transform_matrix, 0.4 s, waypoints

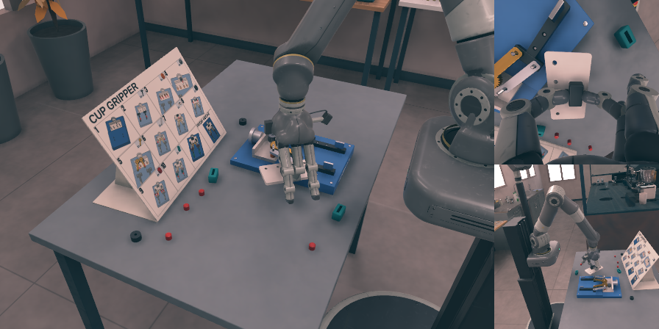R 434 17 76, -7 8 -99, -62 78 10, 19, tips 0 -23 157, 30 103 174, 0 19 159, -30 95 176. Base. Camera 183 821 750, 33 -72 -61, -91 -42 0
matrix: -0.785 -0.616 -0.066 0.434 -0.619 0.781 0.077 0.017 0.004 0.101 -0.995 0.076; gripper: 0.019; thumb: 0.000 -0.023 0.157; index: 0.030 0.103 0.174; middle: 0.000 0.019 0.159; ring: -0.030 0.095 0.176
base: 0.000 0.000 0.000

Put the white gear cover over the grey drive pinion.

matrix: -0.997 -0.078 -0.009 0.460 -0.079 0.992 0.094 -0.019 0.001 0.094 -0.996 0.092; gripper: 0.004; thumb: 0.000 -0.017 0.154; index: 0.030 0.108 0.170; middle: 0.000 0.008 0.154; ring: -0.030 0.094 0.176
